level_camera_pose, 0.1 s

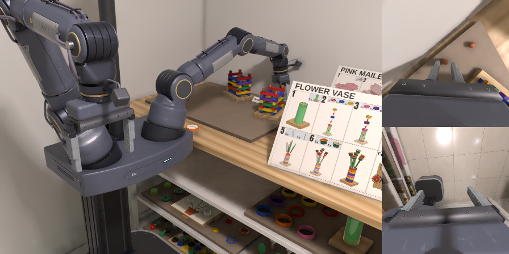R -172 337 647, 0 100 0, -71 0 -70, 110. L 452 550 1675, 21 98 1, 2 0 -100, 28. Base. Camera 1426, 0 39 92, 100 0 0
R457584412500600500429500430110 L613638669521598501502500400028 B500500500

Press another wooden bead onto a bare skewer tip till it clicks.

L614642669521598501502500400028
